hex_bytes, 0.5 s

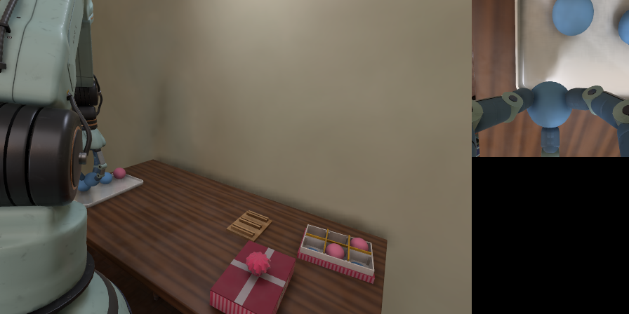R -429 341 725, -1 100 1, 81 0 58, 33, tips 0 -25 146, 21 12 146, -21 12 146. Base. Camera 435, 2 33 94, 100 -7 0

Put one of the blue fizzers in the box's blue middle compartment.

3B7BCF7947F2808878DE7800800800800800800800800800800800800
